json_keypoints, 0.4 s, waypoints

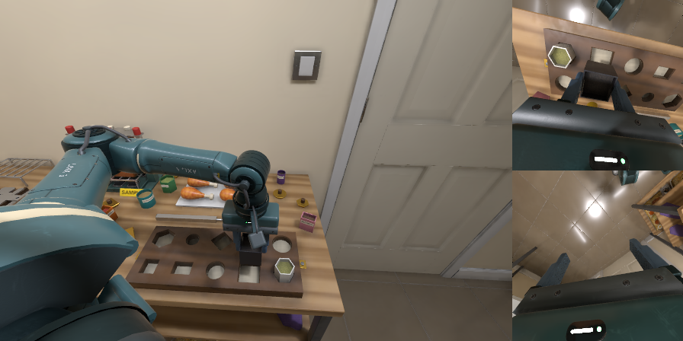R 330 -399 331, 0 0 -100, 0 100 0, 110. L 335 222 115, 0 0 -100, -49 87 0, 49. Base. Head 34 34. Camera 102 50 526, 68 46 -57, 56 -83 0
{"right": {"points": [329.8, -399.5, 450.6, 329.8, -464.3, 330.5, 329.9, -334.3, 330.7]}, "left": {"points": [335.4, 221.3, 235.5, 318.4, 252.0, 115.6, 352.1, 191.5, 115.3]}, "base": [0.0, 0.0, 0.000], "head": [0.599, 0.602]}

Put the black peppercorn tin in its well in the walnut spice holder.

{"right": {"points": [329.8, -399.2, 450.5, 329.8, -464.1, 330.5, 329.9, -334.1, 330.6]}, "left": {"points": [319.7, 220.3, 219.0, 303.3, 245.6, 99.1, 333.9, 194.8, 98.9]}}
